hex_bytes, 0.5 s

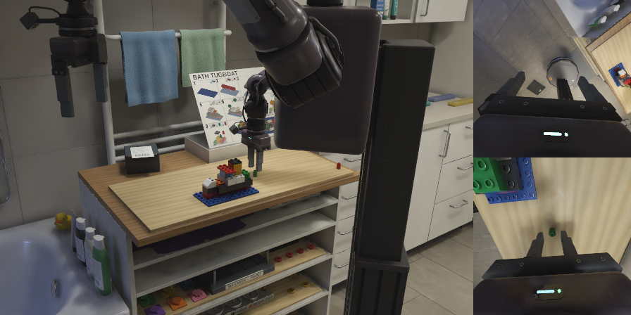R 72 565 1443, 0 100 0, -56 0 83, 35. L -277 193 805, 0 100 0, 21 0 98, 110. Base. Camera 618, 0 35 94, 100 -1 0

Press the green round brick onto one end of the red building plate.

7FE8028DB7F77F97FEBB2800800800800800800000800800800
